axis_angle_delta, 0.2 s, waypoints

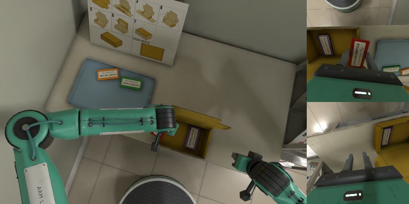R 516 -145 962, 24 10 -96, 0 99 10, 30. L 545 172 922, 1 0 -100, 20 98 0, 51. Base. Camera 443 180 1798, 21 6 -98, 30 -95 1

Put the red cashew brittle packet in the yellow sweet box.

right position: 0.0 -0.1 0.0
left position: 0.1 -5.0 0.0; rotation: -0.04 -0.01 1.00 9.0; gripper: 4.1
base: 0.0 0.0 0.0
